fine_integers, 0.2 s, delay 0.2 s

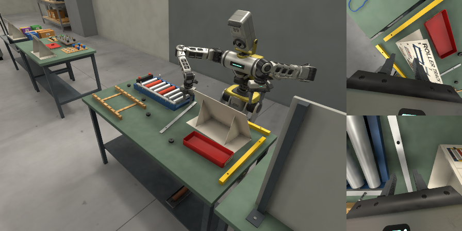R 412 -195 88, 0 0 -100, -22 98 0, 44. L 429 329 318, 0 0 -100, 72 -69 0, 47. Base. Camera 1467 769 937, -56 -60 -57, -73 68 0
41206,-19498,8843,3403,-31199,57,4358,42933,32931,31830,28890,12298,-8,4699,0,0,0

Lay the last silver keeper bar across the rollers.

47906,-18164,6322,3394,-31218,47,4358,42933,32931,31832,28894,12294,-19,4699,-1,-1,-1
